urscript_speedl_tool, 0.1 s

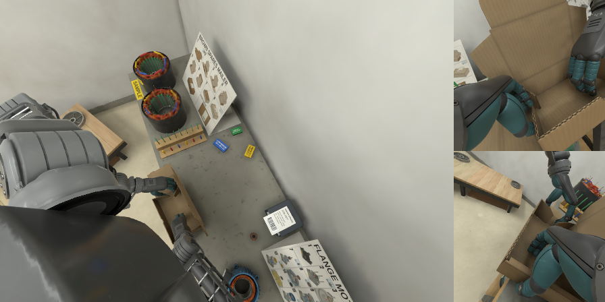R -191 909 -19, 6 99 -12, -51 13 85, 65, tips 15 6 124, 21 86 125, 4 85 125, -12 82 121. L -267 901 142, 27 95 -16, -90 20 -38, 32, tips 15 -23 124, 21 -70 125, 4 -70 125, -13 -71 122. Base. Head 55 69. Camera 930, 0 93 36, 100 0 0

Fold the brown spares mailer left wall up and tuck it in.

speedl(in_tool([0.000, 0.000, 0.000, 0.00, 0.00, 0.00]), a=5) # right
rq_move(118) # right
set_thumb([0.000, -0.010, -0.001]) # right
set_index([0.000, 0.000, 0.000]) # right
set_middle([0.000, 0.000, 0.000]) # right
set_ring([0.000, 0.000, 0.000]) # right
speedl(in_tool([0.059, -0.070, 0.036, 0.21, 0.03, 0.10]), a=5) # left
rq_move(169) # left
set_thumb([0.000, 0.000, 0.000]) # left
set_index([0.000, 0.000, 0.000]) # left
set_middle([0.000, 0.000, 0.000]) # left
set_ring([0.000, 0.000, 0.000]) # left
set_base([0.000, 0.000, 0.00])
set_head([0.00, 0.00])
